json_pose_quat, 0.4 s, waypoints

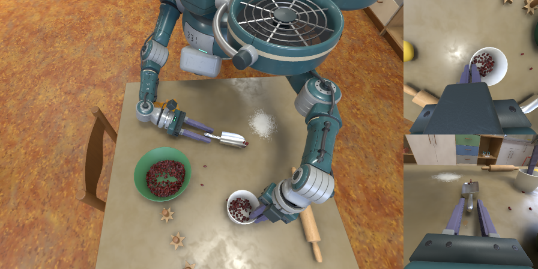R 289 188 607, -45 84 -31, 88 48 0, 31. L 411 461 637, 26 -13 -96, 0 -99 13, 4. Camera 580 422 1249, -37 -34 -86, -67 74 0
{"right": {"position": [0.289, 0.188, 0.607], "rotation": [0.504, -0.415, -0.695, -0.301], "gripper": 0.031}, "left": {"position": [0.411, 0.461, 0.637], "rotation": [0.066, 0.989, 0.008, 0.129], "gripper": 0.004}}

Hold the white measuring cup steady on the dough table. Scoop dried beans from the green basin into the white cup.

{"right": {"position": [0.290, 0.188, 0.607], "rotation": [0.505, -0.414, -0.695, -0.301], "gripper": 0.036}, "left": {"position": [0.411, 0.461, 0.638], "rotation": [0.067, 0.989, 0.008, 0.129], "gripper": 0.028}}
